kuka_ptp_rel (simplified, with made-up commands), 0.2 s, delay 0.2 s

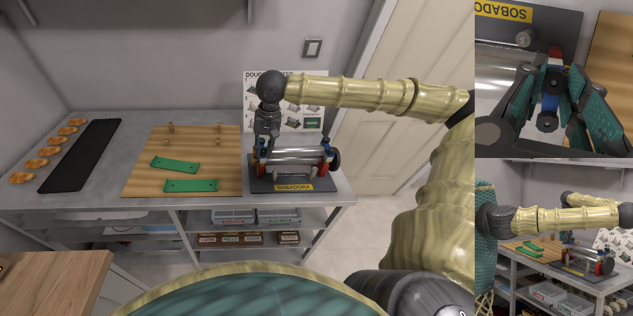R joints 106 66 81 128 -82 -90 -93, 573 -279 1028, 1 -1 -100, 44 90 0, 25. Torso joints 643. Base. Head -19 45. Camera 127 -27 1493, 66 -23 -71, -32 -95 0

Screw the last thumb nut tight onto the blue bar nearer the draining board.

PTP_REL {A1 0.24, A2 -0.04, A3 -0.17, A4 -0.09, A5 0.23, A6 -0.07, A7 20.80}
GRIP(19.2)
SET_torso({t1 -1.1})
